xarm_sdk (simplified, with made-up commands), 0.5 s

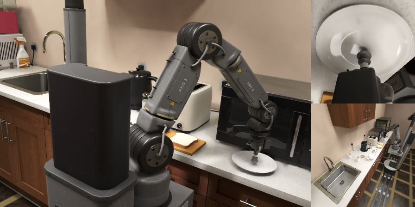R 412 -225 853, 3 -2 -100, -79 -62 -1, 0. Base. Camera -557 -425 1363, 79 52 -32, 56 -82 5
arm.set_servo_cartesian([412.3, -224.8, 853.4, -179.2, -1.8, -52.0])
arm.set_gripper_position(0)
base.move(0.0, 0.0, 0.0)

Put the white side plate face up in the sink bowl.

arm.set_servo_cartesian([412.8, -225.6, 836.3, -180.0, -0.1, -51.9])
